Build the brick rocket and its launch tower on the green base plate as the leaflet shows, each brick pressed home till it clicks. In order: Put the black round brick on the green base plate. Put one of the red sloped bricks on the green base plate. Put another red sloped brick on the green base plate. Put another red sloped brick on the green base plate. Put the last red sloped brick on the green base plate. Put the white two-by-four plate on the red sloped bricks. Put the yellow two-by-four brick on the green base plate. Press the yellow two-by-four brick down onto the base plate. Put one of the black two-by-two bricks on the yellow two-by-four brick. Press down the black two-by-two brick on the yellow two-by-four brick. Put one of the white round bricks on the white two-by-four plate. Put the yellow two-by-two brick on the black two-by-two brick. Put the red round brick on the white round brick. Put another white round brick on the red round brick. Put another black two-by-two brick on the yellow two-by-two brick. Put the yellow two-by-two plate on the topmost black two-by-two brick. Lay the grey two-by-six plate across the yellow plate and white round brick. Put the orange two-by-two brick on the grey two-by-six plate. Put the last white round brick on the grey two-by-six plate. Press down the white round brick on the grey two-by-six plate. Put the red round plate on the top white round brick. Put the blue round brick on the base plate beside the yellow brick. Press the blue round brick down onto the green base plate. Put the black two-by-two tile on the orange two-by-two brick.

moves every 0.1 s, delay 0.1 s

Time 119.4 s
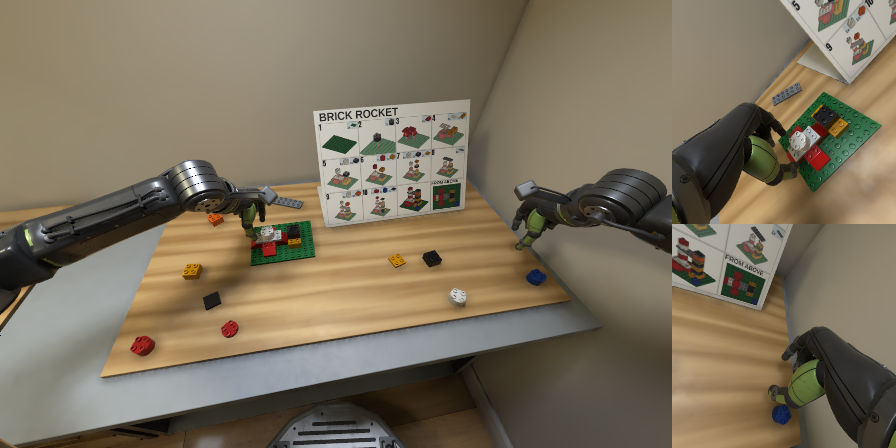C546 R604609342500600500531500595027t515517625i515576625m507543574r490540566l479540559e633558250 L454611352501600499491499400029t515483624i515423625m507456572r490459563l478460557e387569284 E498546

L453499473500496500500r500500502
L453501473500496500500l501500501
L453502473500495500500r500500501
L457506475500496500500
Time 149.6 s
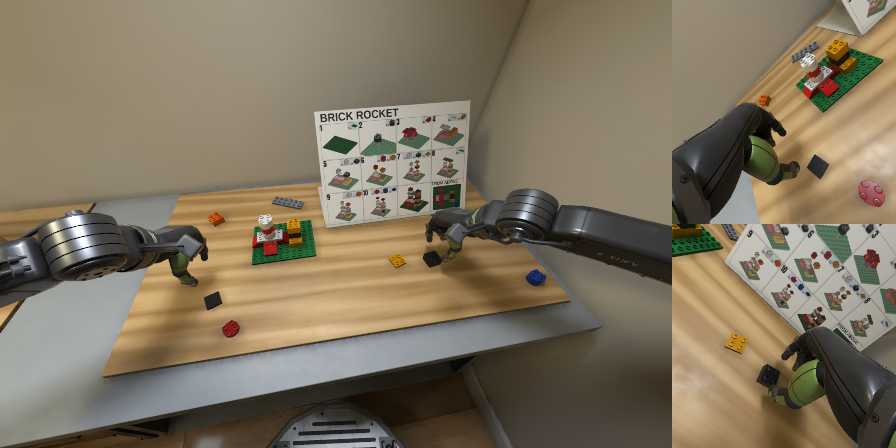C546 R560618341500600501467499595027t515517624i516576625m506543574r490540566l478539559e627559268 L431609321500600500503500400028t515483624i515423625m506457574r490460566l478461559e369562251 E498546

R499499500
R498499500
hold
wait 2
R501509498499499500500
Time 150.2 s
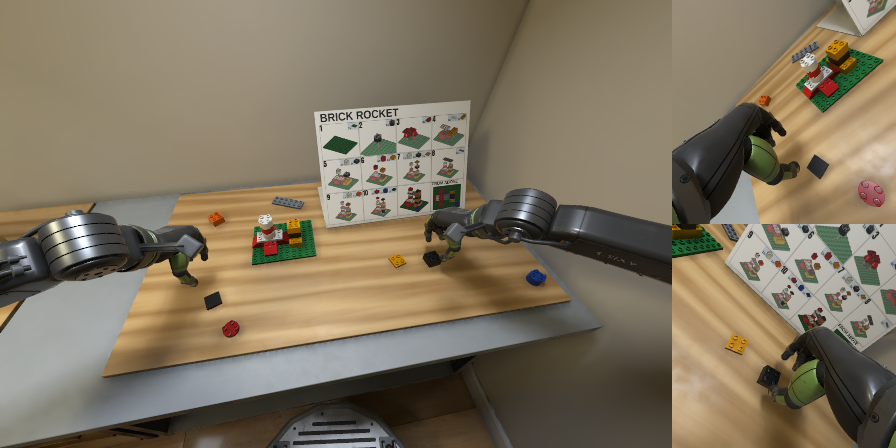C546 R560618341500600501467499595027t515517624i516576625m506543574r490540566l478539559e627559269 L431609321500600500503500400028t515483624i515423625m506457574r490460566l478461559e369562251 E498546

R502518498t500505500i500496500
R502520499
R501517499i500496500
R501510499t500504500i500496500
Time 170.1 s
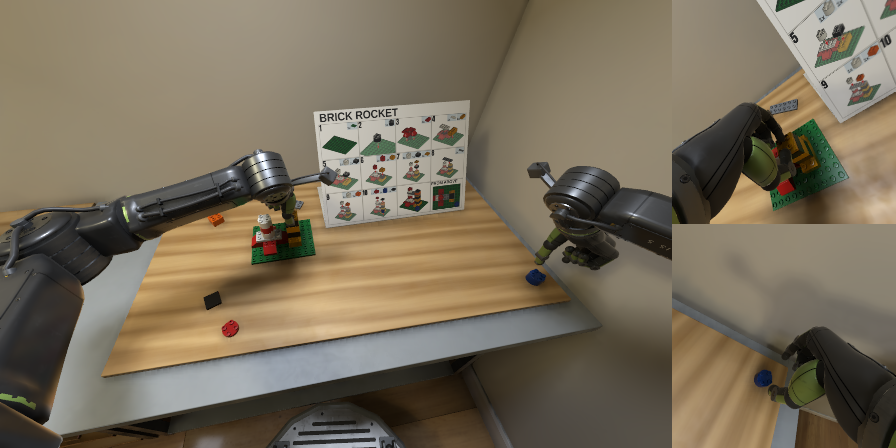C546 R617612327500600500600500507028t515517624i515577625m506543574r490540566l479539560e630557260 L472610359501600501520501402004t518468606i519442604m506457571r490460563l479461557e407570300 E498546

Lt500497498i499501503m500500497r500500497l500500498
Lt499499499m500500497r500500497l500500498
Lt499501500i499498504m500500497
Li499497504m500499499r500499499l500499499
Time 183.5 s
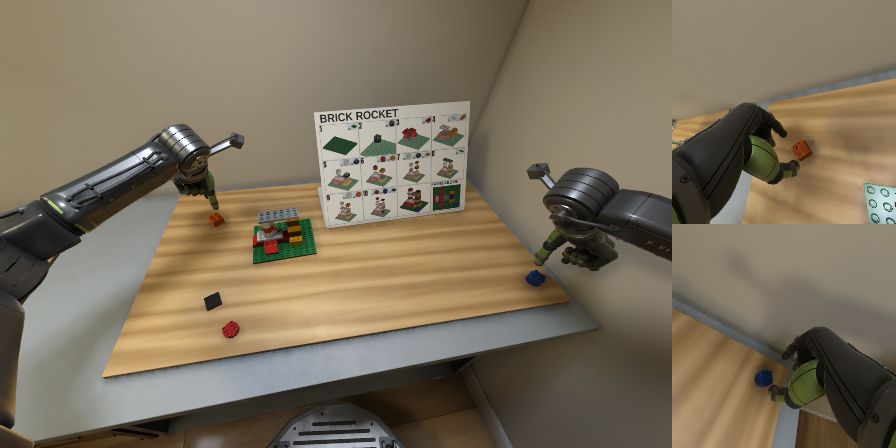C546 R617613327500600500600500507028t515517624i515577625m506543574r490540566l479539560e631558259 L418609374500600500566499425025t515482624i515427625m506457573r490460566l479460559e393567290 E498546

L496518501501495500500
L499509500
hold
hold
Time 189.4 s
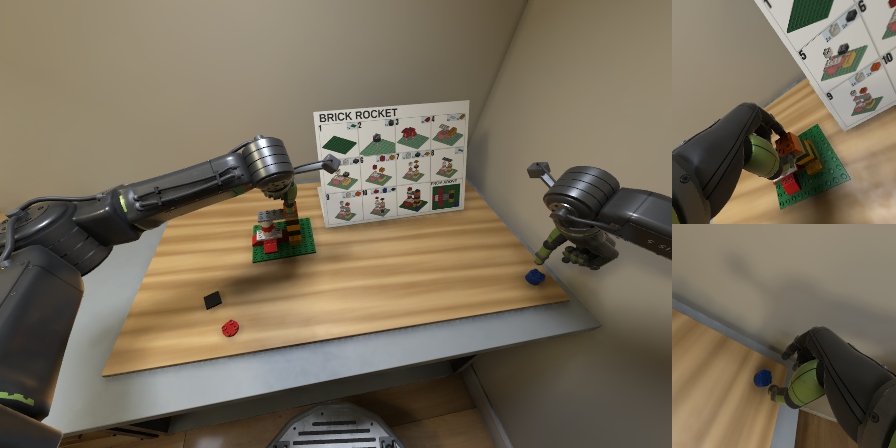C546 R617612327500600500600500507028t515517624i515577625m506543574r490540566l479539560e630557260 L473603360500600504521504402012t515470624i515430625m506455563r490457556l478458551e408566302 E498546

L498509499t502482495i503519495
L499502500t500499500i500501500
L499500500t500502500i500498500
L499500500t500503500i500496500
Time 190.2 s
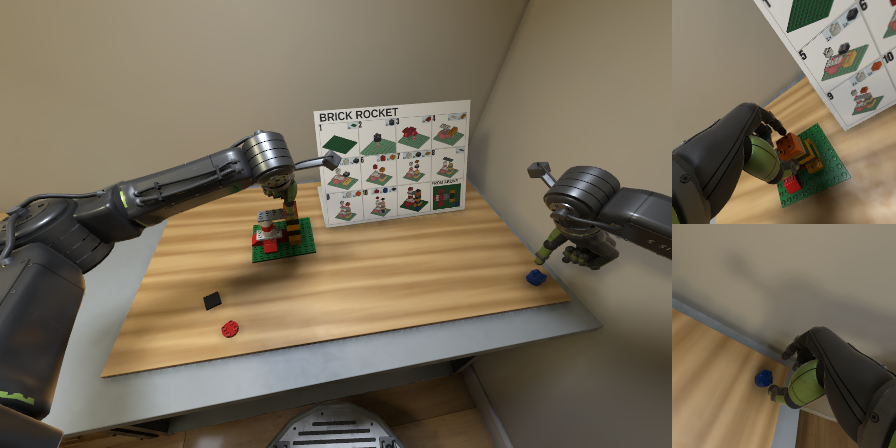C546 R617612327500600500600500507028t515517624i515577625m506543574r490540566l479539560e631557259 L473602360499600502521502402026t515480624i516422625m506456566r490459558l478459553e409566302 E498546

L491479486500505500500m500501505r500500503l501501504
L484485473500510500500m500500504r500500502l501501504
L478499466499513500500r500500502l500500502
L476512462499514499500r500500502l500500502
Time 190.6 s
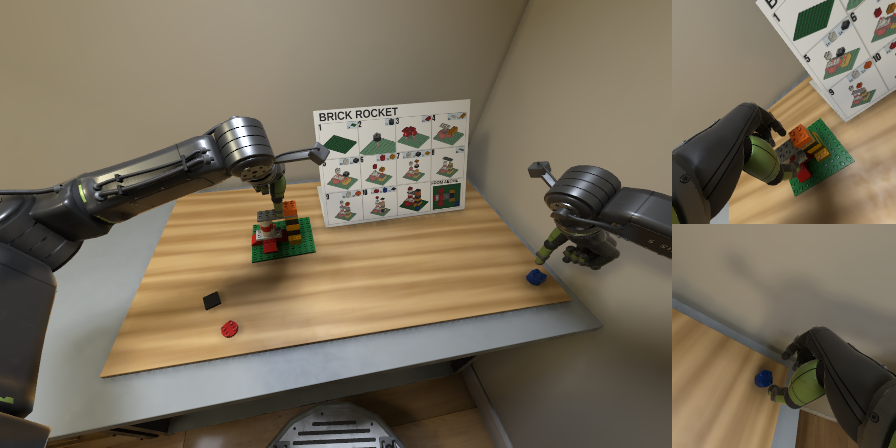C546 R617612327500600500600500507028t515517624i515577625m506543574r490540566l479539560e630557259 L468594352499600502511502401028t515483624i515423625m506456573r490460563l479461558e403561299 E498546

L476519462499515499500r500500502
L477520462499515500500r500500502
L479518465499513500500
L481517468499511500500
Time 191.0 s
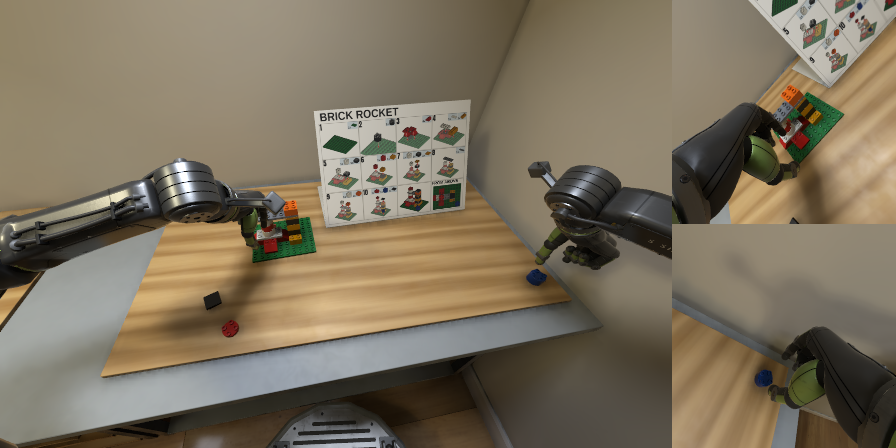C546 R617612327500600500600500507028t515517624i515577625m506543574r490540566l479539560e631557259 L460602338500600501491501400028t515483624i515423625m506456574r490460565l478461560e387566284 E498546

L485513475499509500500
L490509483499506499500e487498479
L495504492499503499500e493497489
L498501497e498497497
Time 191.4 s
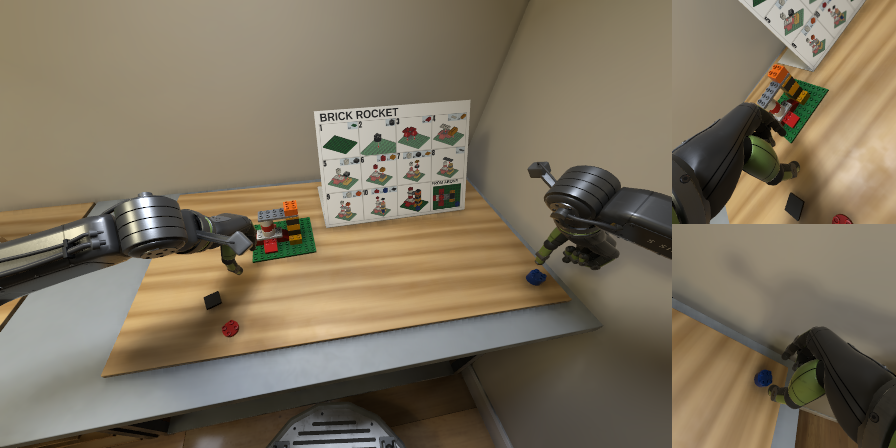C546 R617612327500600500600500507028t515517624i515577625m506543574r490540566l479539560e631557259 L453608327500600500477500403028t515483624i515423625m506456574r490460566l478461560e378567272 E498546

Le500499500
hold
hold
L499499500
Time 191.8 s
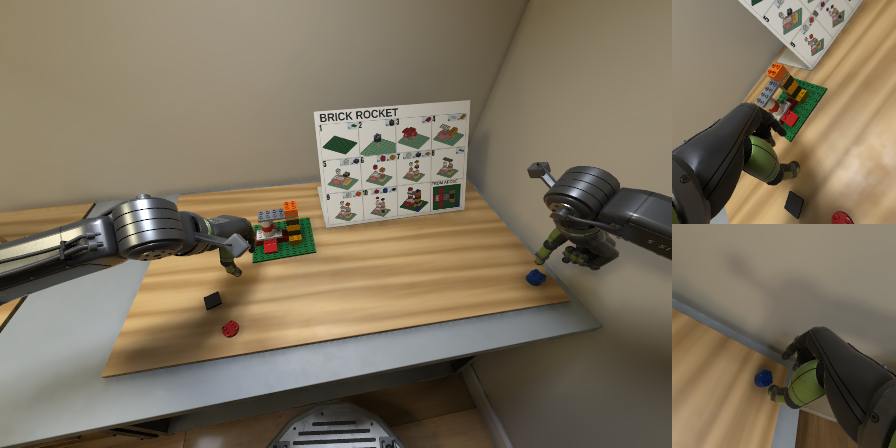C546 R617612327500600500600500507028t515517624i515577625m506543574r490540566l479539560e631557259 L453609326500600500477500403028t515483624i515423625m506456574r490460566l478461560e377566270 E498546

R500495499 L499495500
R500489499e500490500 L500489500e500490501
R499482499e500482501 L500483499e501483501
R499477500e500479501 L499478499e500480500
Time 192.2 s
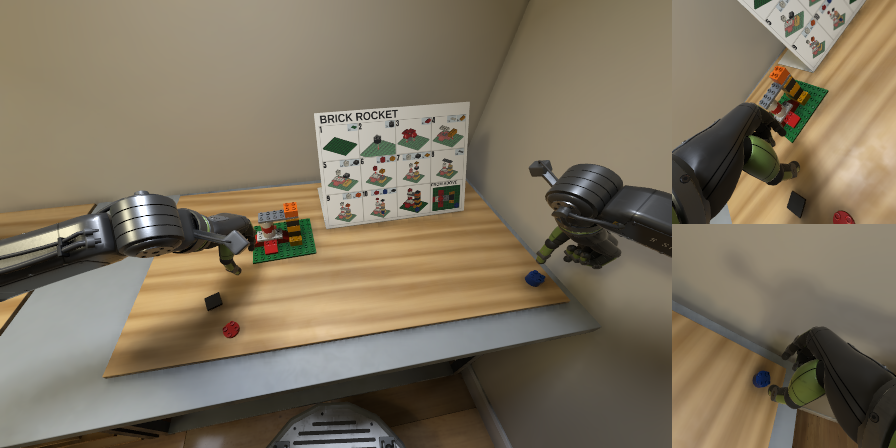C546 R617611327500600500600500507028t515517624i515577625m506543574r490540566l479539560e631558259 L453607327500600500477500403028t515483624i515423625m506456574r490460566l478461560e377567271 E498546

R499477499e500482500 L499478499e500481500
R500480499e500483500 L499480499e500482500
R500482499e500482500 L500482499e500482500
R500479499e500481500 L500480499e500481500
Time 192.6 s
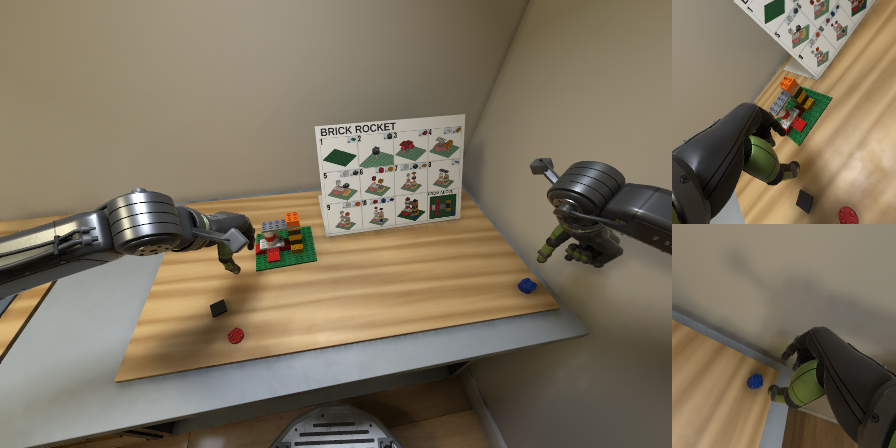C546 R617610327500600500600500507028t515517624i515577625m506543574r490540566l479539560e631557259 L453606327500600500477500403028t515483624i515423625m506456574r490460566l478461560e377565271 E498546

R499478499e500480500 L500478499e500480500
R499477499e500478501 L499477499e500478500
R499480499e500479501 L499480499e500480500
R499481499e500482500 L499482499e500482500
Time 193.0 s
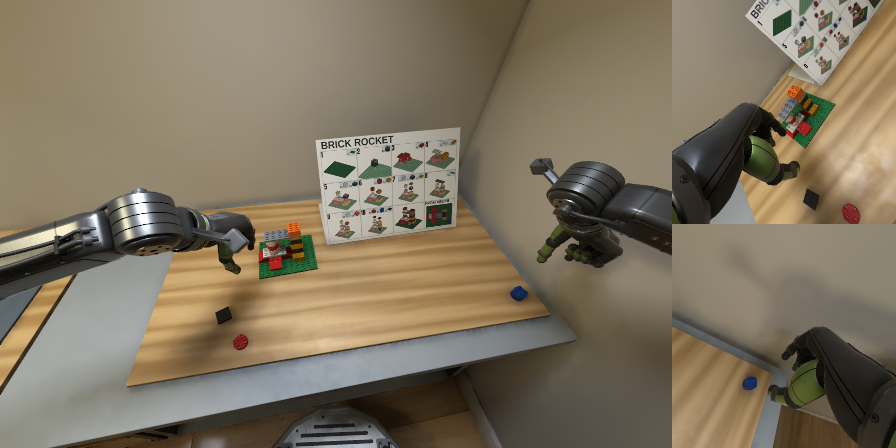C546 R617610327500600500600500507028t515517624i515577625m506543574r490540566l479539560e631558259 L453606327500600500477500403028t515483624i515423625m506456574r490460566l478461560e377566271 E498546

R500482499e500484500 L500483499e500483500
R500481499e500481500 L500481499e500482500
R500479499e500479500 L499479499e500480500
R499480499e500482500 L499481499e500481500
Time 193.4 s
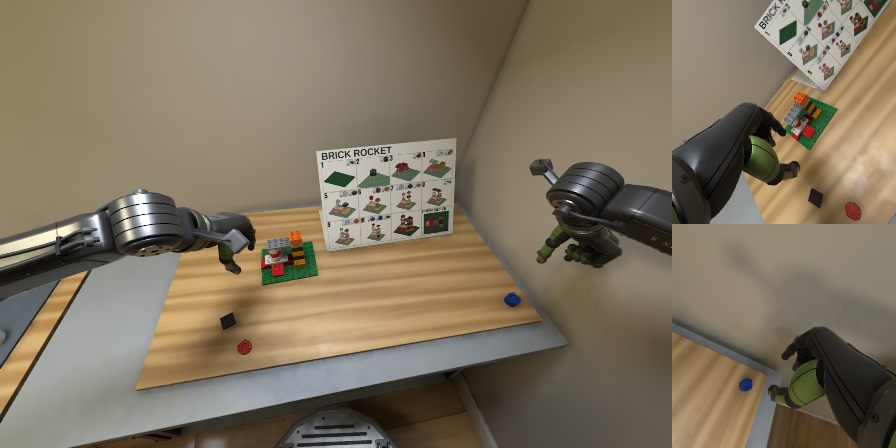C546 R617610327500600500600500507028t515517624i515577625m506543574r490540566l479539560e631558259 L453607327500600500477500403028t515483624i515423625m506456574r490460566l478461560e377567271 E498546

R499485498e500484501 L499486498e500484499
R499491499e500487501 L500492499e500489500
L500497499
R500499499
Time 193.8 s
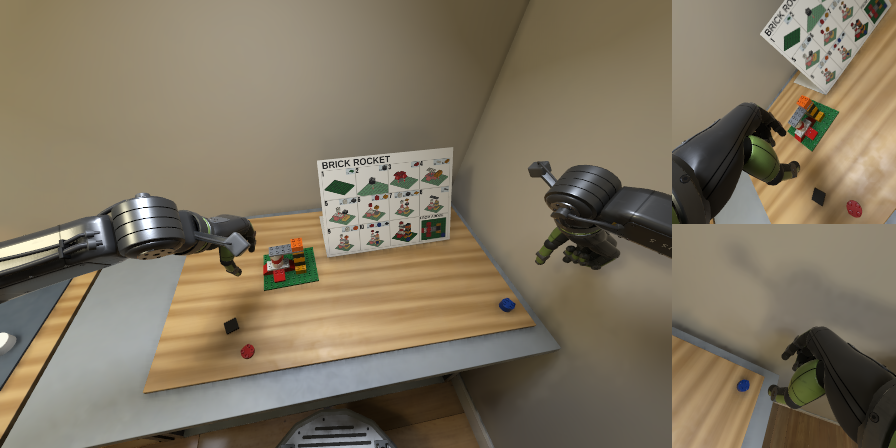C546 R617612327500600500600500507028t515517624i515577625m506543574r490540566l479539560e631557259 L453608326500600500477500403028t515483624i515423625m506456574r490460566l478461560e377566270 E498546

hold
hold
R499498499
R498498500
R495499501501500502500
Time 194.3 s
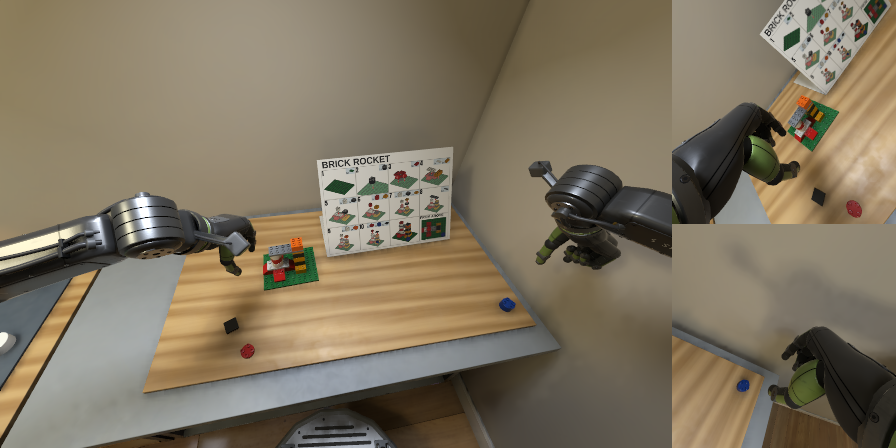C546 R617611327500600500600500507028t515517624i515577625m506543574r490540566l479539560e631556259 L453608326500600500477500403028t515483624i515423625m506456574r490460566l478461560e377565270 E498546

R489500504502500505500
R481502508504500509500
R473502511505500512500
R464501513506500516500 L499499499
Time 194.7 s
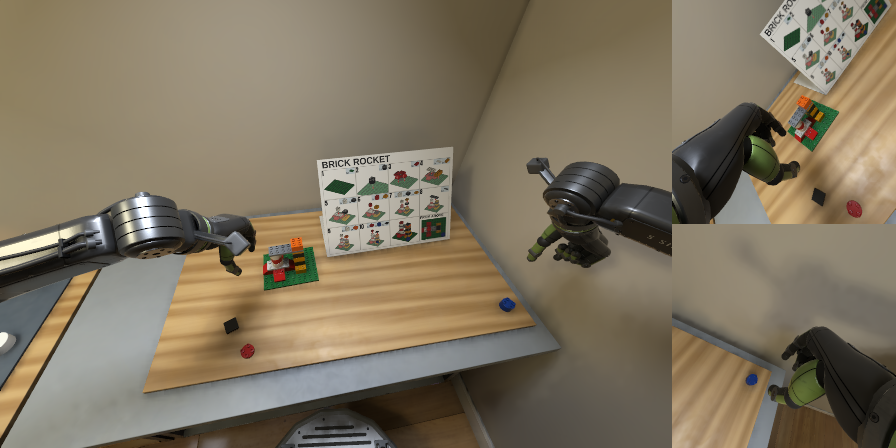C546 R612612330492600503599508507028t515517624i515577625m506543574r490540566l479539560e630557260 L453608326500600500477500403028t515483624i515423625m506456574r490460566l478461560e377565270 E498546

R456499515507501520500
R448496516507502524500
R440491517507504528500e495498513
R432485517506505532500e494498514
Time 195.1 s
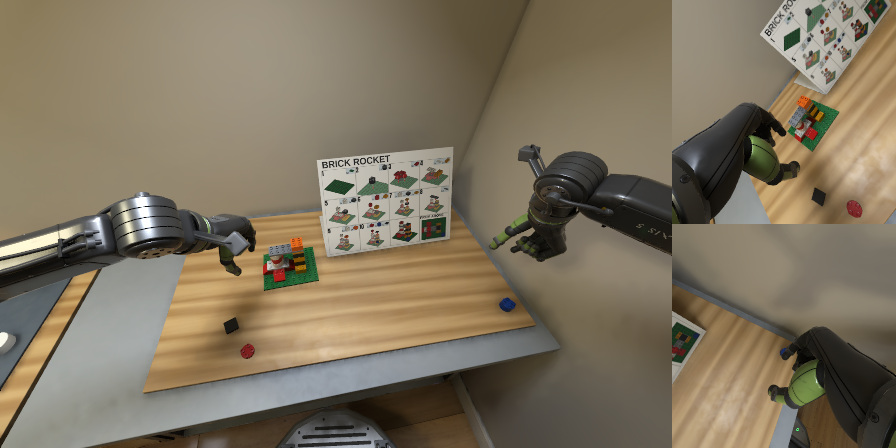C546 R596613336468594512595531508028t515517624i515577625m506543574r490540566l479539560e629557264 L453608326500600500477500403028t515483624i515423625m506456574r490460566l478461560e377565270 E498546

R427477515504507535500e493498516
R423470512502508538500e493500515
R422459510499510541500e492500516
R423449508495511544500e491503516
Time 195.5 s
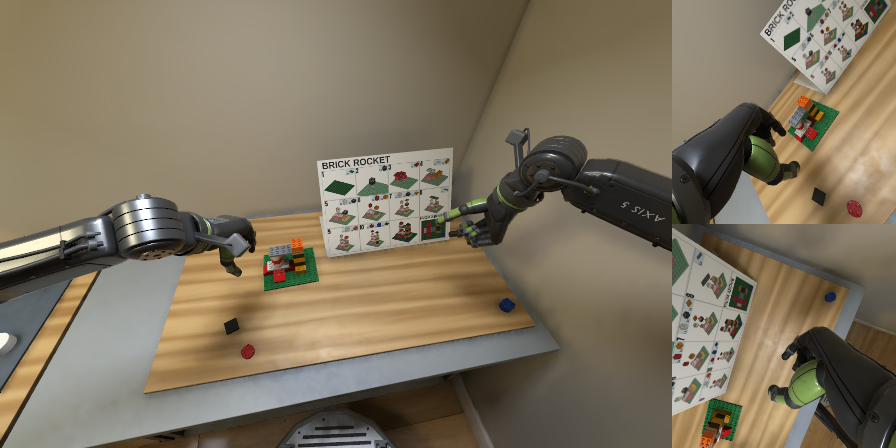C547 R559603344425561525564577503028t515517624i515577625m506543574r490540566l479539560e626557271 L453609326500600500477500403028t515483624i515423625m506456574r490460566l478461560e377566270 E498546

R427439506491512546500e490503517
R433433504487513547500e489502517
R440426504482513548500e488501518
R450422504477512548500e487502518
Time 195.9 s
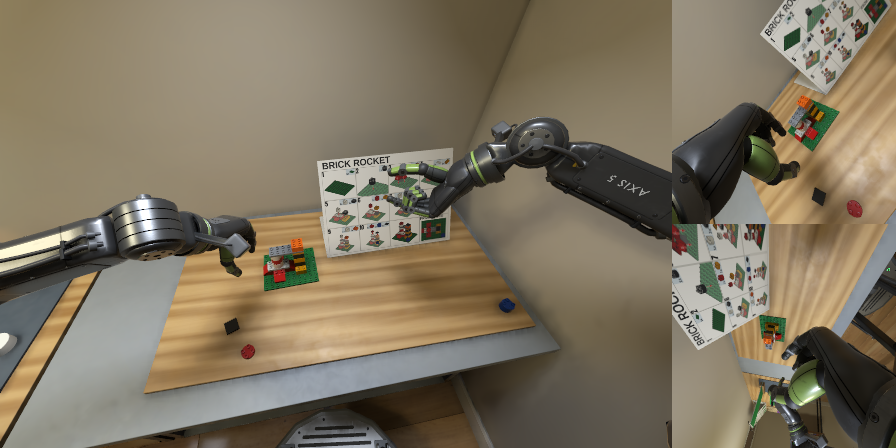C547 R526576349408506538500599484028t515517624i515577625m506543574r490540566l479539560e621558279 L453609326500600500477500403028t515483624i515423625m506456574r490460566l478461560e377566270 E498546

R462421505472510547500e486504518
R472423506468509547500e486503517
R481429509465507545500e486504516
R489437512464505542500e485504516
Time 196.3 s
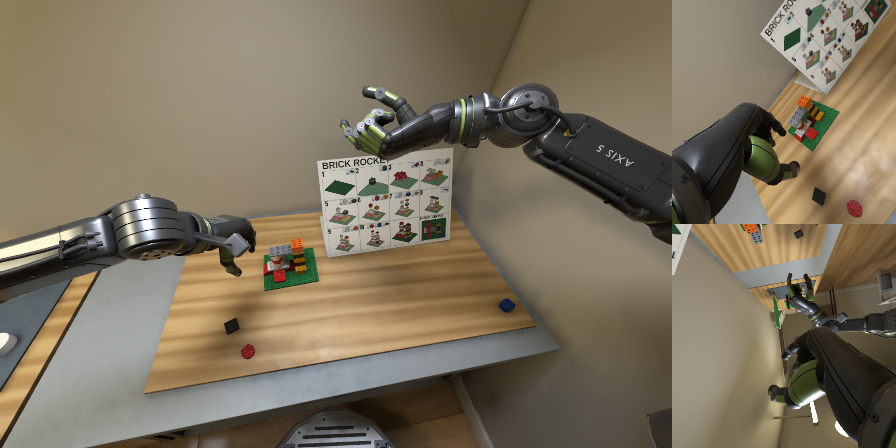C547 R509541353428466560434560455028t515517624i515577625m506543574r490540566l479539560e615558287 L453608326500600500477500403028t515483624i515423625m506456574r490460566l478461560e377566270 E498546

R495445514462503540500e484504516
R498457515461501537500e484505515
R500465515460499535500
R501474515462498532500
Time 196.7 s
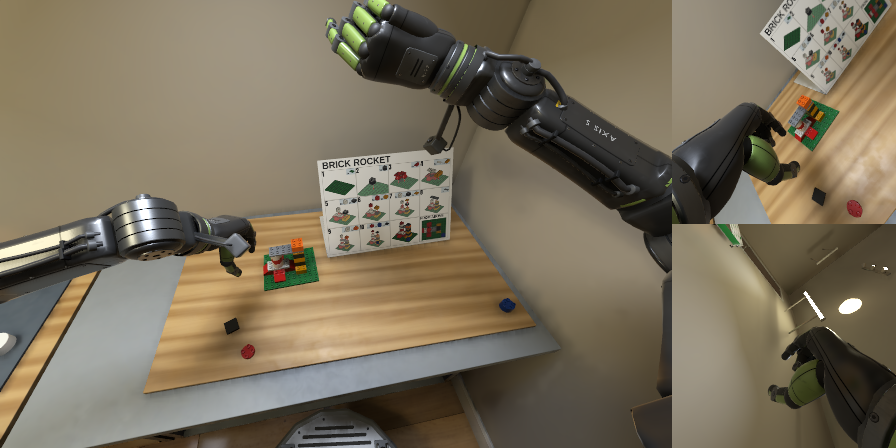C547 R507519359451469581416492446028t515517624i515577625m506543574r490540566l479539560e609558293 L453609326500600500477500403028t515483624i515423625m506456574r490460566l478461560e377566270 E498546

R500483514463497529500
R498490512464497525500e484504512
R497495509467496522500e486504510
R496499507470496519500e487504509
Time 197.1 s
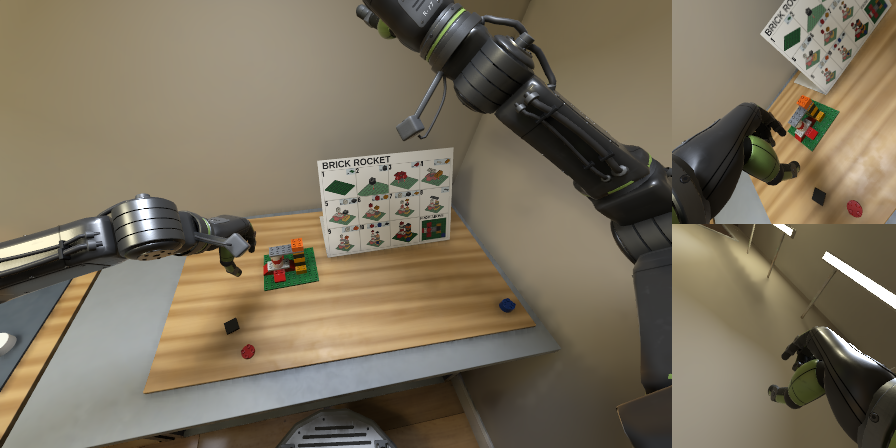C547 R506511367455503589440425473028t515517624i515577625m506543574r490540566l479539560e603559298 L453608326500600500477500403028t515483624i515423625m506456574r490460566l478461560e377566270 E498546

R496501505473496516500
R495503502476496513500
R495502500481497511500
R496503499485498508500
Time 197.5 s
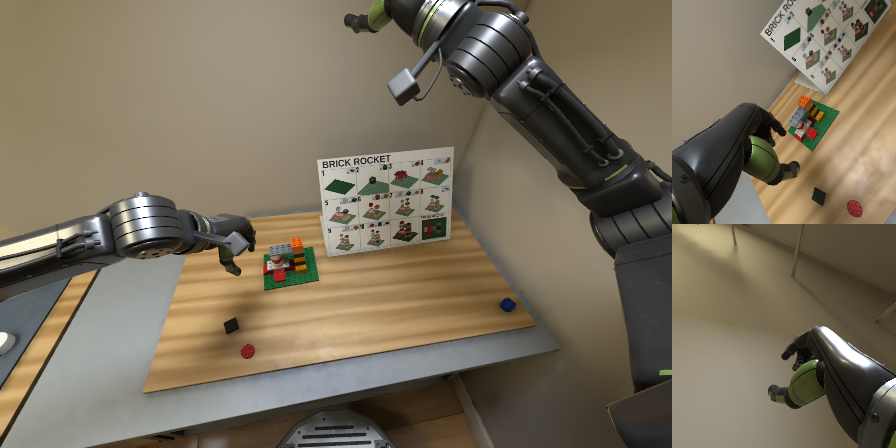C547 R504512370446527580463407507028t515517624i515577625m506543574r490540566l479539560e598559301 L453608326501600500477500403028t515483624i515423625m506456574r490460566l478461560e377565270 E498546

R497503499489498505500
R498501499493499503500
hold
hold
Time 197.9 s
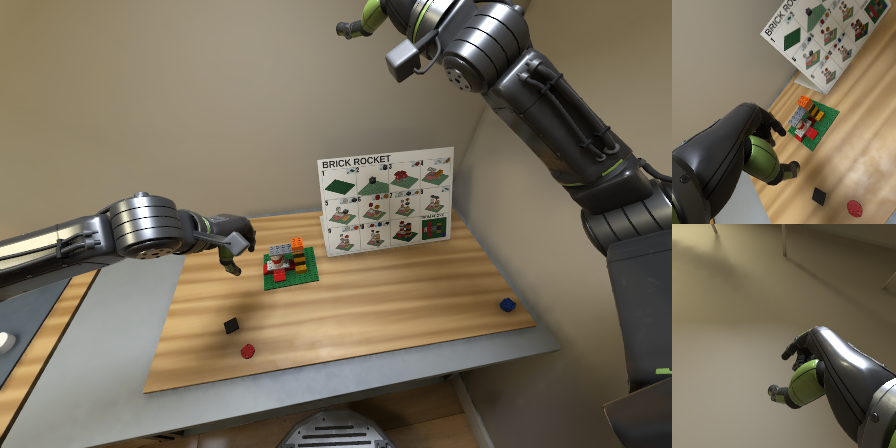C547 R502514370441535573471407522028t515517624i515577625m506543574r490540566l479539560e596559303 L453608326500600500477500403028t515483624i515423625m506456574r490460566l478461560e377565270 E498546

R501499498
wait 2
R502499498
R502499497
hold
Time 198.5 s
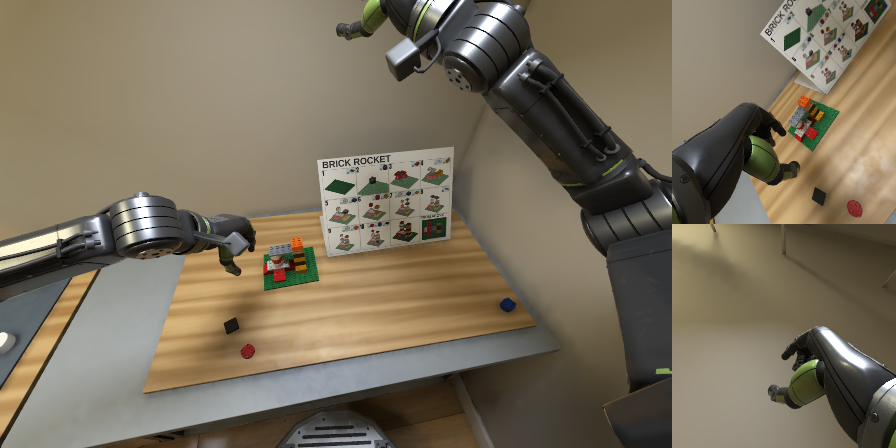C547 R502514369441536572471407523028t515517624i515577625m506543574r490540566l479539560e597560302 L453608326501600500477500403028t515483624i515423625m506456574r490460566l478461560e377565270 E498546

hold
R501499499
Re498504501
Re491513504
Re485523506
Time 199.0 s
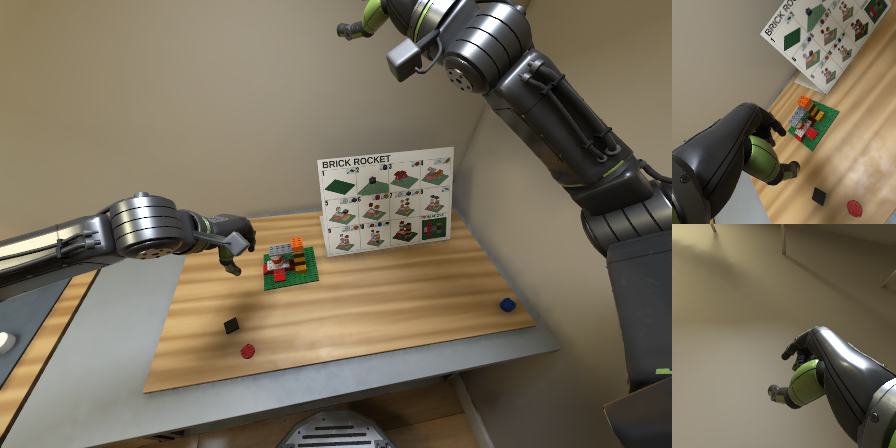C547 R502514369441536572471407523028t515517624i515577625m506543574r490540566l479539560e596560303 L453608326500600500477500403028t515483624i515423625m506456574r490460566l478461560e377565270 E498546

Re480526507
R500499499e476528507
Re474527506
R501498498e471527505
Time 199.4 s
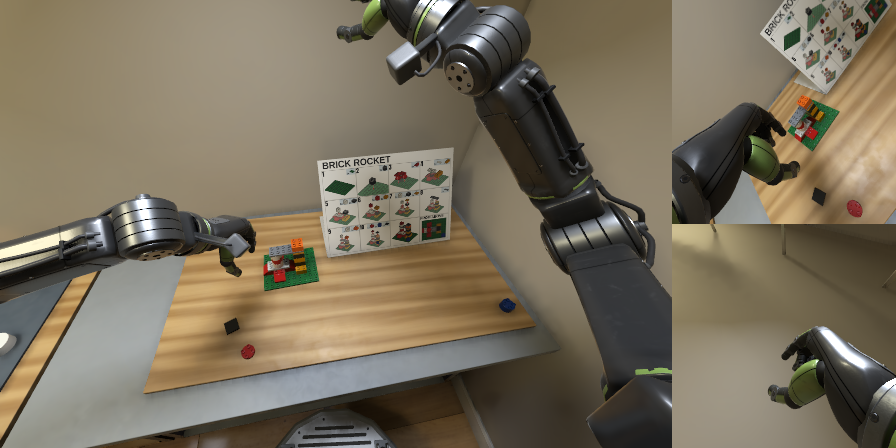C547 R502515369441536572471407523028t515517624i515577625m506543574r490540566l479539560e588571305 L453609326500600500477500403028t515483624i515423625m506456574r490460566l478461560e377566270 E498546

Re467526504
R501498499501500501500e464524503
R501498499e461520502
Re458517501
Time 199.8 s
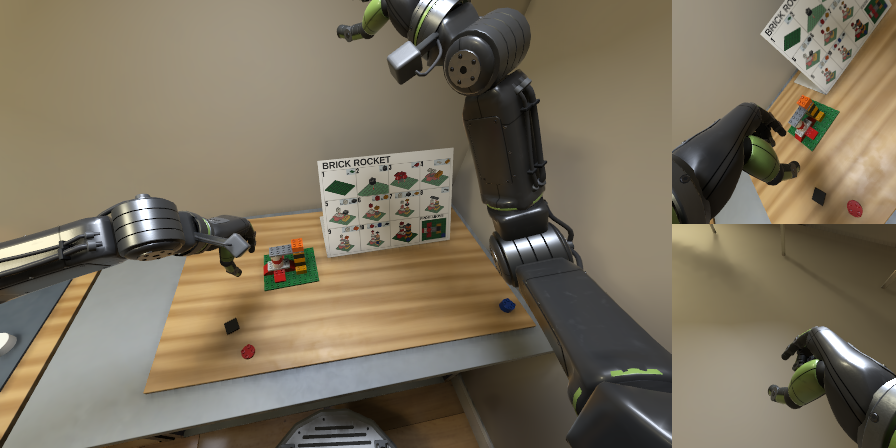C547 R502515369441536572472407523028t515517624i515577625m506543574r490540566l479539560e574582307 L453608326500600500477500403028t515483624i515423625m506456574r490460566l478461560e377566270 E498546

Re464512500
R501499499
hold
hold
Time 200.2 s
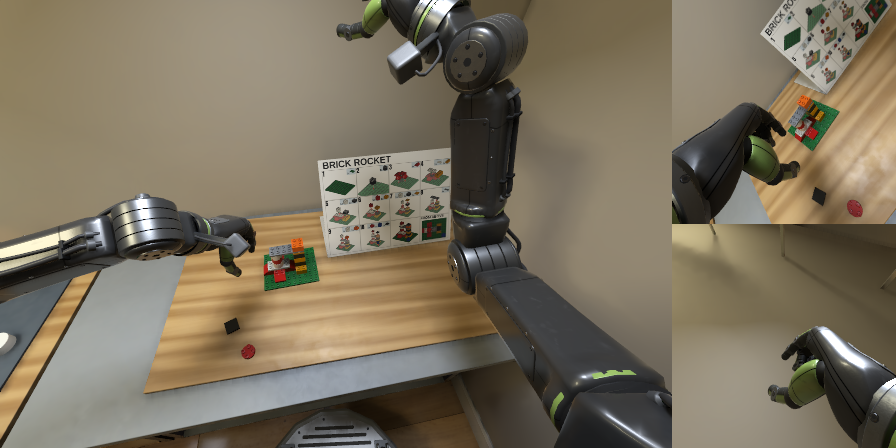C547 R502515369440536572472407523028t515517624i515577625m506543574r490540566l479539560e561588307 L453608326501600500477500403028t515483624i515423625m506456574r490460566l478461560e378566270 E498546

hold
hold
B500499504
B499496513
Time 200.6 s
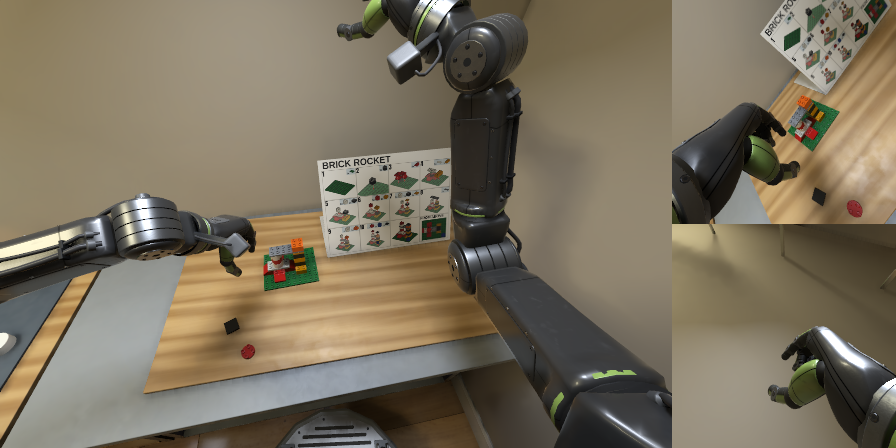C547 R502515369440536572472407523028t515517624i515577625m506543574r490540566l479539560e561588307 L453608326501600500477500403028t515483624i515423625m506456574r490460566l478461560e377566270 E498546

B498492525
B497489537
B497486547
B497484556
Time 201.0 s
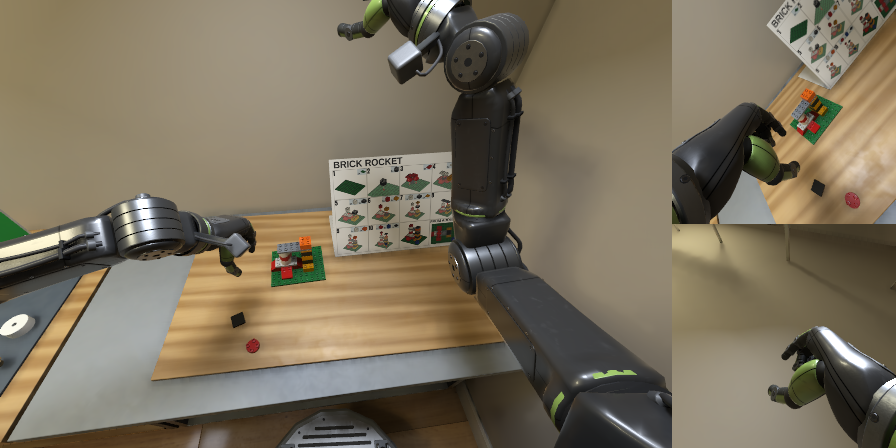C547 R502515369440536572472407523028t515517624i515577625m506543574r490540566l479539560e561587307 L453608326501600500477500403028t515483624i515423625m506456574r490460566l478461560e378566270 E498546

B497481564
B496479570
B496478574
B496478575
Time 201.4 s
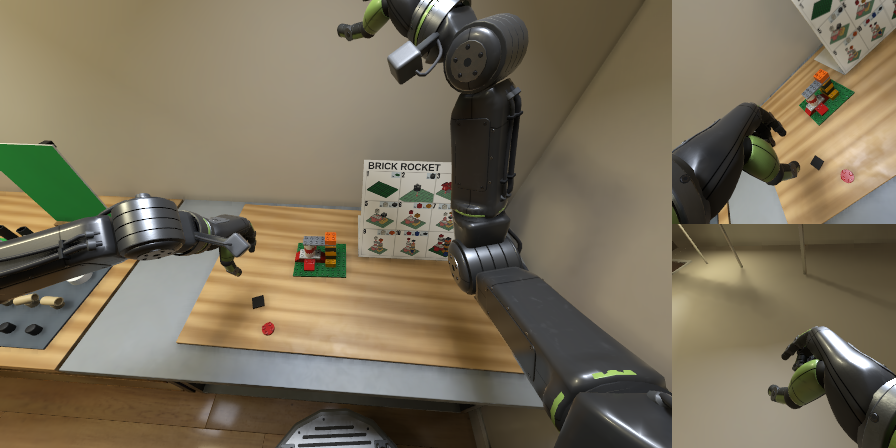C547 R502515369440536572472407523028t515517624i515577625m506543574r490540566l479539560e561588307 L453608326501600500477500403028t515483624i515423625m506456574r490460566l478461560e378566270 E498546

B496478576
B496479574
B496480570
B496481564
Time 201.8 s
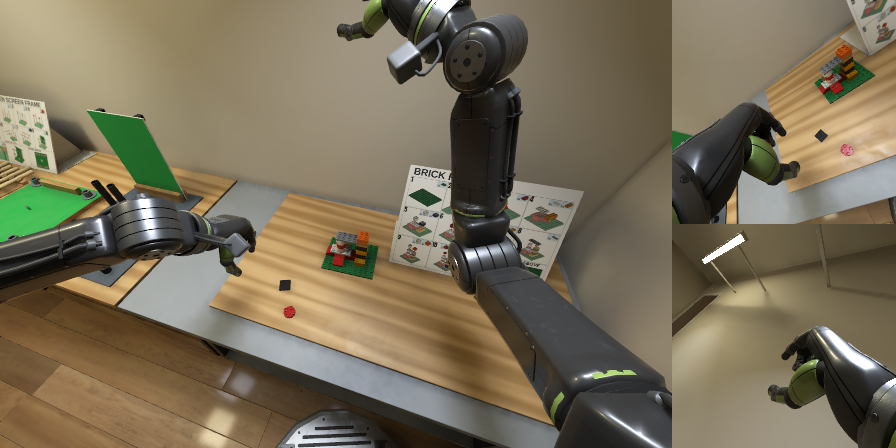C546 R502515369440536572472407523028t515517624i515577625m506543574r490540566l479539560e561588308 L453608326501600500477500403028t515483624i515423625m506456574r490460566l478461560e377566270 E498546

B497483558
B497486548
B498489538
B498492527
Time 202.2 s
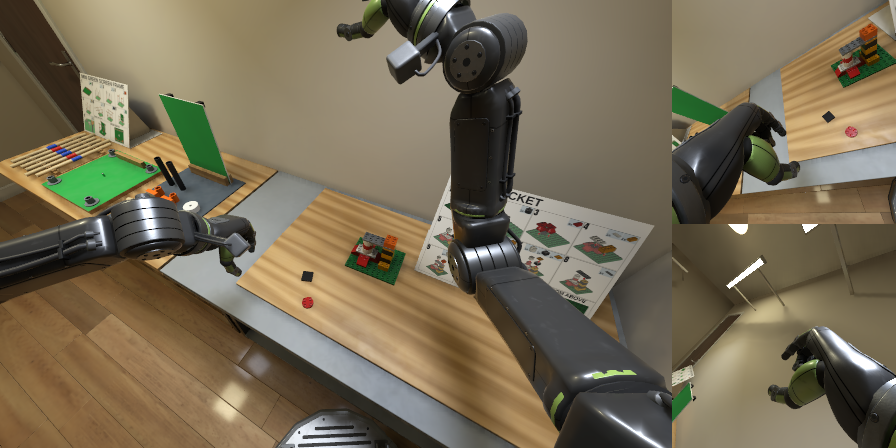C546 R502515369440536572472407523028t515517624i515577625m506543574r490540566l479539560e561588308 L453608326501600500477500403028t515483624i515423625m506456574r490460566l478461560e377566270 E498546

B499495516
hold
hold
B500500500 E499500
